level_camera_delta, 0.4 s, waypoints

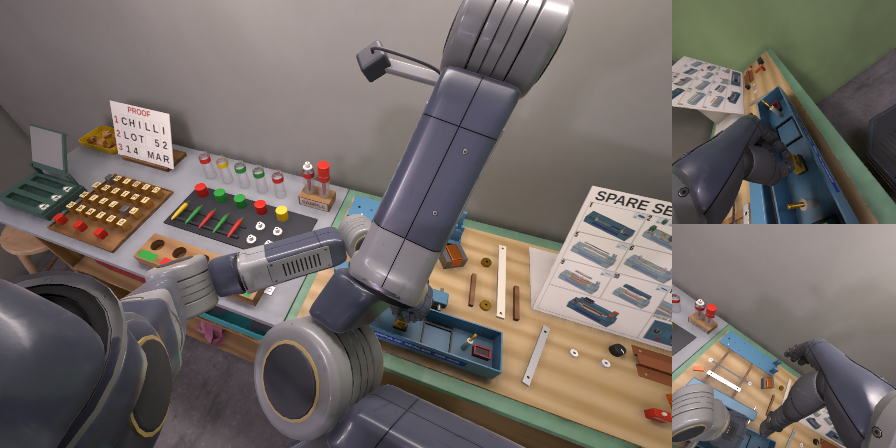R 146 295 360, 0 100 0, 34 0 94, 96, tips 15 -12 123, 21 106 124, 4 106 125, -13 107 122, -28 104 102. L 146 627 271, 1 100 0, -94 1 33, 0, tips 15 -37 124, 16 -54 125, 7 -43 74, -10 -40 66, -21 -39 59. Base. Head 20 50. Camera 696, 0 77 64, 100 0 0

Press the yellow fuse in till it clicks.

R500501501500500500500 L495523501500500501500t500499500i499497500m500500500r500500500l500500501 B500500500
